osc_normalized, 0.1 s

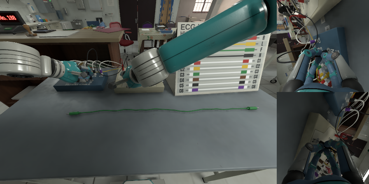R 513 21 917, 74 27 -61, 67 -37 64, 2, tips 0 -5 121, 14 0 122, 0 11 121, -4 0 122. L 545 218 919, 72 -27 -64, -67 -50 -54, 1, tips 0 2 120, 12 0 122, 0 -13 122, -6 0 123. Base. Head -2 41. Camera 160 -4 1149, 75 -3 -66, -4 -100 0

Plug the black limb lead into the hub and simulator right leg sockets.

[-0.002, 0.001, -0.011, 0.000, 0.000, 0.000, 1.00, 0.000, 0.000, 0.000, 0.000, 0.000, 0.000, 0.000, 0.000, 0.000, 0.000, 0.000, 0.000, 0.000, 0.000, -0.012, 0.000, 0.000, 0.000, 1.00, 0.000, -0.017, -0.017, -0.024, 0.000, -0.030, 0.000, 0.018, -0.030, 0.017, 0.000, -0.030, 0.000, 0.000, 0.000, 0.000, 0.000]
